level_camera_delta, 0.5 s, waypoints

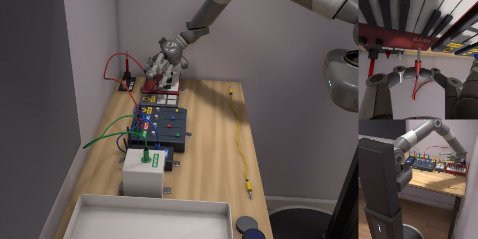R -107 665 1384, -72 64 -27, 26 -11 -96, 5, tips 0 -17 157, 30 127 155, 0 12 159, -30 126 155. Base. Camera 1564, 2 54 84, 100 -4 0

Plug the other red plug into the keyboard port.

R490504496499502509495t500521487i500500500m500467475r500500500 B500500500
